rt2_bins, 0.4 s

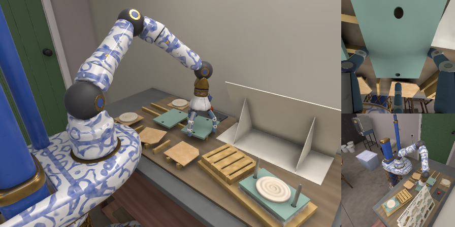R 482 -85 843, -15 -3 -99, -34 -94 8, 124, tips 0 -74 147, 62 37 147, -55 32 150. Base. Camera -169 -596 1360, 61 64 -47, 71 -71 -4

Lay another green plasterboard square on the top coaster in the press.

0 106 96 154 129 127 147 60 128 128 128 129 126 128 128 128 128 128 128 128
